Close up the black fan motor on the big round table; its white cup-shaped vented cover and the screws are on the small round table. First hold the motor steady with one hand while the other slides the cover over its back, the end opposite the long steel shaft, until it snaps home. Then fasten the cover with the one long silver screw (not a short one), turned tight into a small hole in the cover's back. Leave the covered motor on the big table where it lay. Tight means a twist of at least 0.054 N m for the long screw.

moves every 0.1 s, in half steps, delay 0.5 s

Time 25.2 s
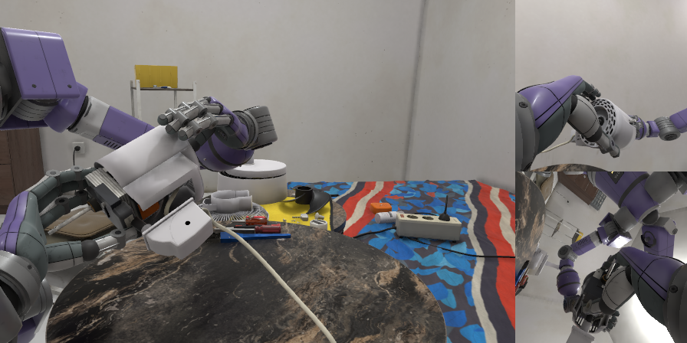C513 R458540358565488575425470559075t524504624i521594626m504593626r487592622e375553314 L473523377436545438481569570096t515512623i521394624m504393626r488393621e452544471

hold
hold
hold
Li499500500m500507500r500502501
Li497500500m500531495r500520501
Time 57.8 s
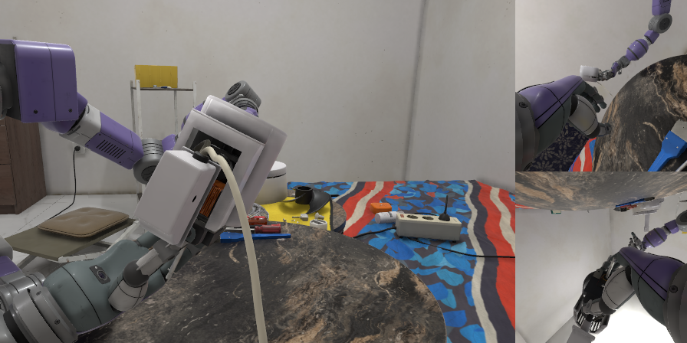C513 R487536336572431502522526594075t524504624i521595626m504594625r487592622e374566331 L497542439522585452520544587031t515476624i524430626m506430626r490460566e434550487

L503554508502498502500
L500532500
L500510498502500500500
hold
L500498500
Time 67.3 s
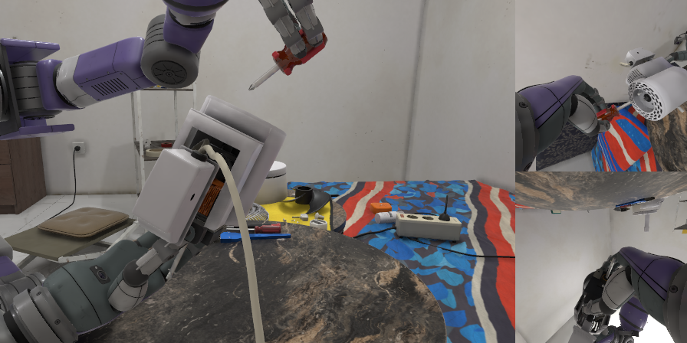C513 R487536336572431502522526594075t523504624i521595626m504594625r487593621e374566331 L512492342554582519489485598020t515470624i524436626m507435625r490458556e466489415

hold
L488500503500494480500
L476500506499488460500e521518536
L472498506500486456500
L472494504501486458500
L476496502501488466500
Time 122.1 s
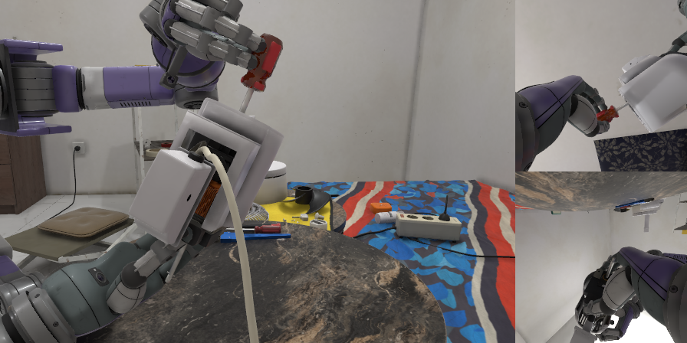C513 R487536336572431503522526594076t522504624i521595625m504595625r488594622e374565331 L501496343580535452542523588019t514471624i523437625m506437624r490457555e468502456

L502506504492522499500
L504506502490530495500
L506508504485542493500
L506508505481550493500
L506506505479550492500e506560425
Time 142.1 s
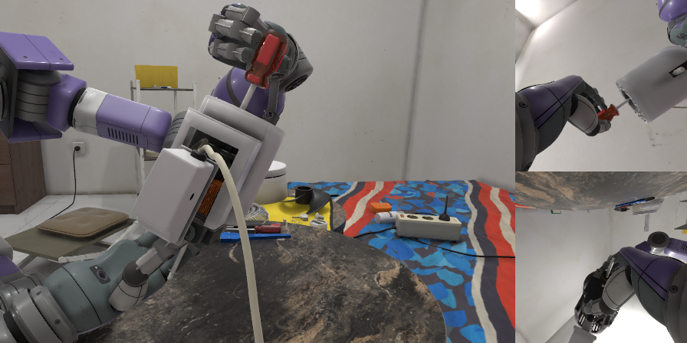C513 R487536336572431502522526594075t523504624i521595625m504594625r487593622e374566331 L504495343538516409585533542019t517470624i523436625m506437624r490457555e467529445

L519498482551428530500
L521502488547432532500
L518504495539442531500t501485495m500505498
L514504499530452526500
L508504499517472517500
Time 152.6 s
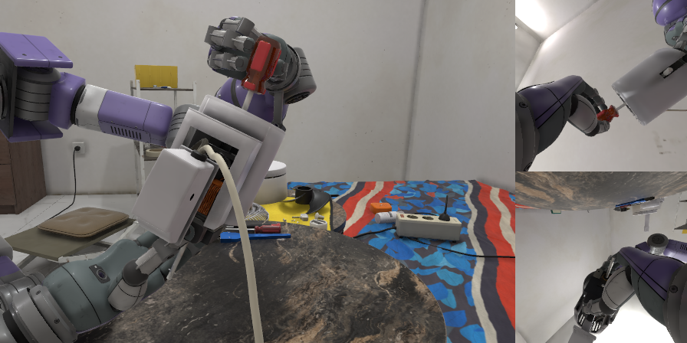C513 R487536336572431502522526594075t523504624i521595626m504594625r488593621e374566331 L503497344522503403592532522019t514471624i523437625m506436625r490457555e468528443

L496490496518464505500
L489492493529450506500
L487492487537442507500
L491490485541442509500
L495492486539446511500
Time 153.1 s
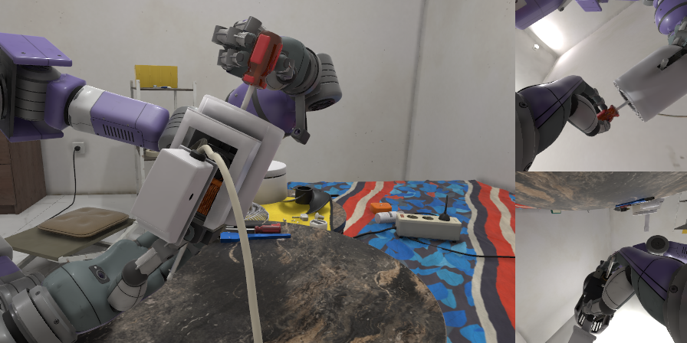C513 R487536336572430502522526594075t523504624i521595626m504594625r488593621e374566331 L503495344511498401594531510019t515471624i523437626m506437625r490457555e468528433

L499496484539448513500
L503498482544444519500
L512498479552434526500
L519498482551432530500e500408398
L521500484549436532500
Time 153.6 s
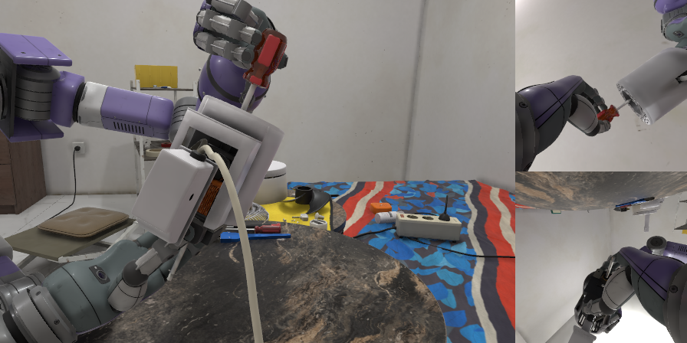C513 R487536336572430502522526594075t523504624i521595626m504594625r488593621e374566331 L503494342552527419577526558019t516471624i523436626m506437625r490457555e468521451

L519502490541444531500t501484495i499509497m500505497
L516508495534452527500
L510506499522470518500
L502500502509488507500
hold
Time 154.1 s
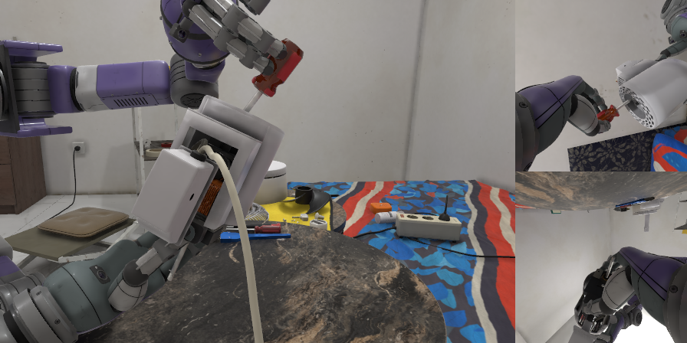C513 R487536336572431502522526594075t523504624i521595626m504594625r488593621e374566331 L506496339573564476530502595019t516471624i523436626m506437625r490457555e470498438

hold
hold
hold
L488494505496478480500
L477488510495458460500
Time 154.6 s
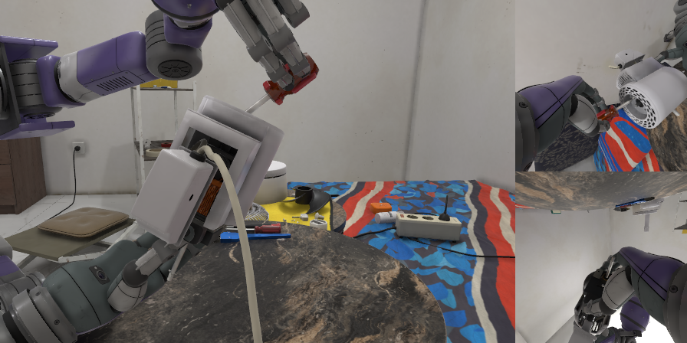C513 R487536336572431502522526594075t523504624i521595626m504594625r488593621e374565331 L509498339559579517498481598019t515470624i524436625m506436624r490457555e466486418

L469488509496454452500
L470492504502460454500
L476496500505472463500
L484498499504482476500
L492500501
L496502498502498496500
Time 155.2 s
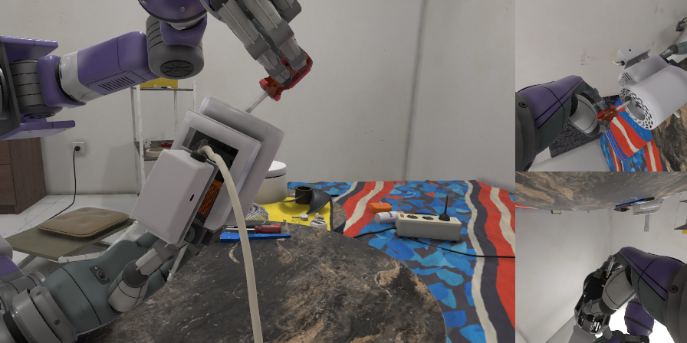C513 R487536336572431502522526594075t523504624i521595626m504594625r488593621e374565331 L507496341567570526480484597019t515470624i524436625m506436624r490457555e466486419

L498504500
L496506500
L498504500
L498504500500502500500
L496504502494518498500e511504533
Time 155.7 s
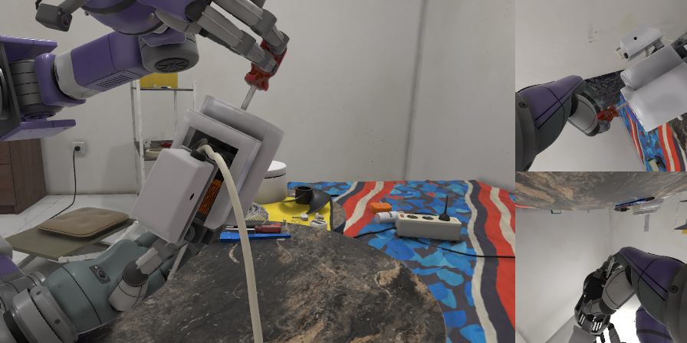C513 R487536336572431502522526594075t523504624i521595626m504594625r488593621e374565331 L503495342576549543455492589019t515470624i524436625m506436624r490457555e464484414

L495504506486536495500
L495502510482546495500t504485496m500506498
L495502510481548493500
L497504512481552493500
L497506512479556494500e507540606
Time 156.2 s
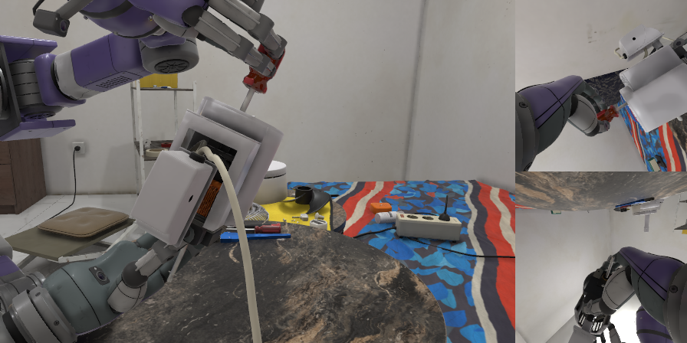C513 R487536336572431502522526594075t523504624i521595626m504594625r488593621e374565331 L502496342576548543455492589019t514470624i524436625m506436624r490457555e464485414

L497506512477558492500e498544604
L499506512477560492500e490540603
L501510512477562492500
L499510510477560492500
L499508508484544495500e485490543
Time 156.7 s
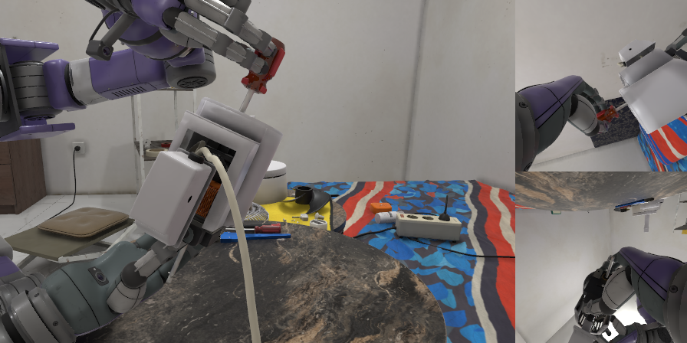C513 R487536336572431503522526594075t523504624i521595626m505594625r488593621e374567331 L502496342589546502494508599019t514470624i524436625m506436624r490457555e470492437

L503504508488528497500t506485496e490482525
L504504506492518499500e495500514
L504506502494516498500
L502504500494516498500
L500504502494516496500
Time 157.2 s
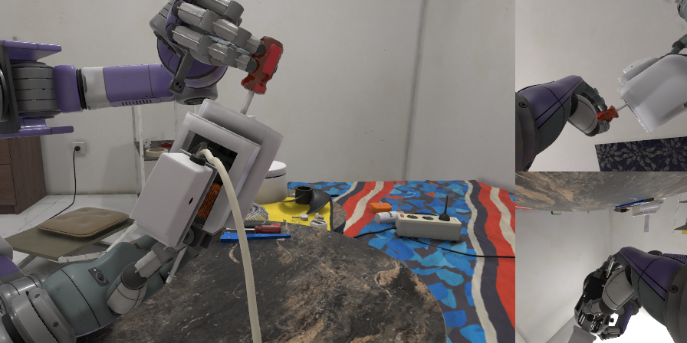C513 R487537336572431503522526594075t523504624i521595626m505594625r488593621e374567331 L501496343577534446547526584019t513470624i523437625m507436624r490457555e467501461

L500506502496516496500
L500506502494518498500
L500506502490532497500
L504508504483544493500
L508508505479550492500e504578429
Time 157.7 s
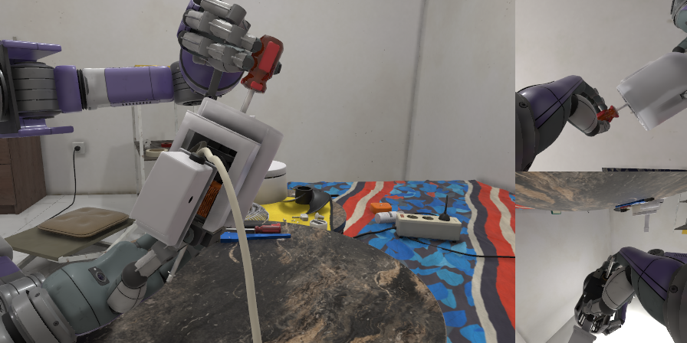C513 R487536336572431502522526594075t523504624i521595626m505594625r488593621e374566331 L502496344566527430563532571019t514471624i523437625m507436624r490457555e466503464

L508508505479550492500e503564411
L508508503479548494500e502540402
L506508502481544493500e502514400
L504504500488530495500e502498426
L502498500
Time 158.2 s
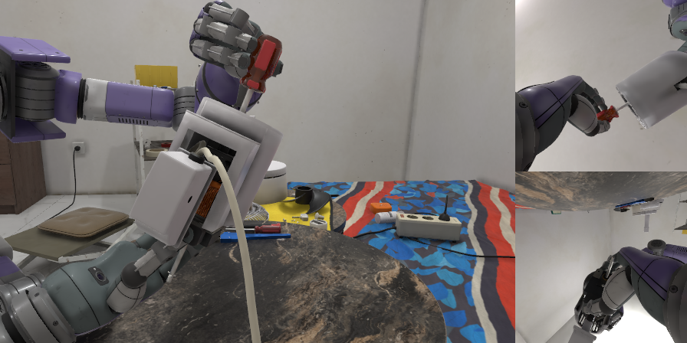C513 R487536336572431502522526594075t523504624i521595626m505594625r488593621e374567331 L502496344551519416577534554019t514471624i523437625m507437624r490457555e467519457

L502492500e499498484
L502490500502500500500e497500488
L498492498510486503500
L496490498518466505500
L490490495529450506500
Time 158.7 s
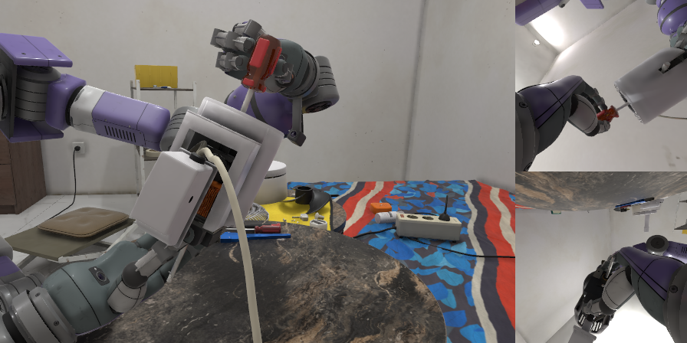C513 R487536336572431502522526594075t523504624i521595626m505594625r488593621e374566331 L503496345510499400594534509019t515471624i523437625m507437624r490457555e468528434

L489490489537442507500
L491492487539442509500
L493492485539446511500
L497492482541446513500
L505494482545442516500
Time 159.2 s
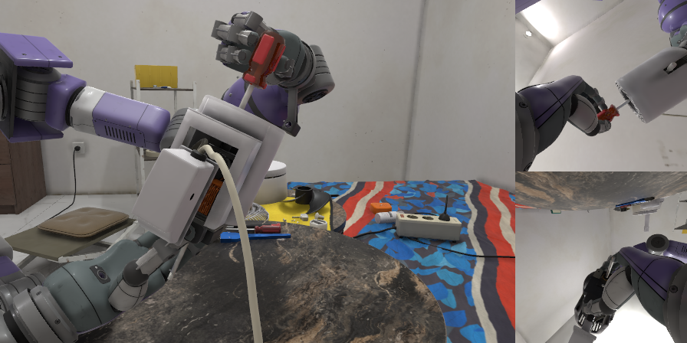C513 R487536336572430502522526594075t523504624i521595626m504594625r488593621e374566331 L503495344521507402591534522019t517471624i524436625m507437624r490457555e468529438

L510498479550436524500
L516498481550434528500t501484495m499504499
L521500486549436530500e489414395
L519504492541444531500e482426397
L518504495534450529500
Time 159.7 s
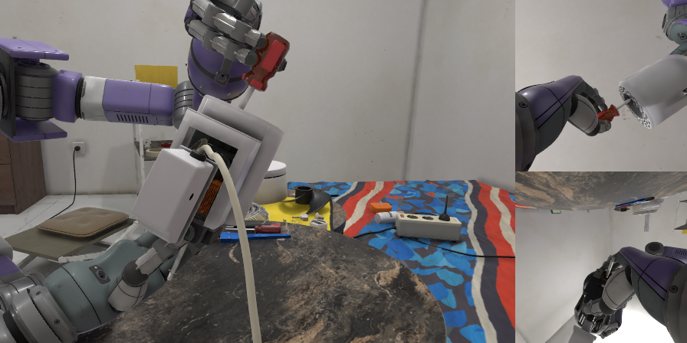C513 R487536336572430502522526594075t523504624i521595626m504594625r488593621e374566331 L503495341562543434563523574019t517471624i524436625m507437624r490457555e469512451

L512504499524466520500
hold
L500498502
hold
hold
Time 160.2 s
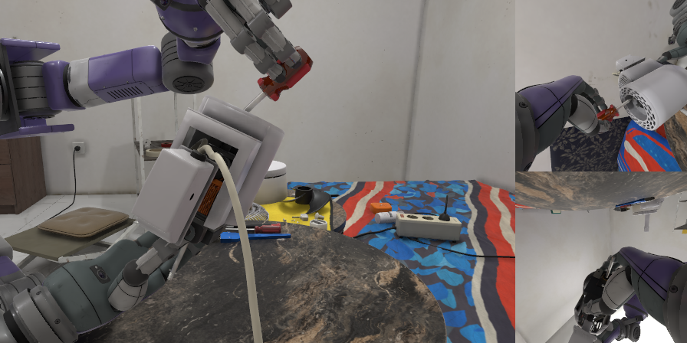C513 R487536336572430502522526594075t523504624i521595626m504594625r488593621e374566331 L508497339566575499510493599019t516470624i524436625m506436625r490457555e469491427

hold
L486494505502482476500
L475490510504464454500
L469488509506458447500
L470490502506460451500
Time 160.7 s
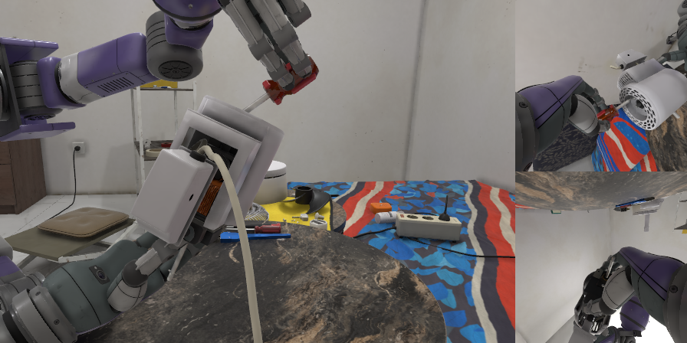C513 R487536336572431502522526594075t523504624i521595626m504594625r488593621e374566331 L509498339558580516496483598019t516470624i524436625m506436625r490457555e466487418

L478496500505472463500
L484498499504484478500
L490500499503492490500
R500496500 L494502498
L498504500
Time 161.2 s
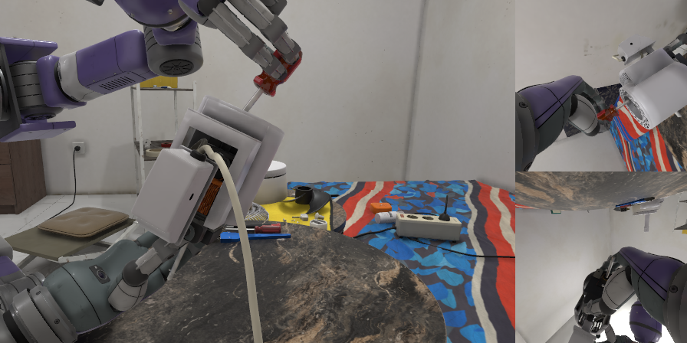C513 R487536336572431502522526594075t523504624i521595626m504594625r488593621e374566331 L505495342573558535467485593019t516470624i524436625m506436625r490457555e466485418

L498504500
L498506498
L498506500500502500500
L496504502494518498500
L495502506486536495500e524516570
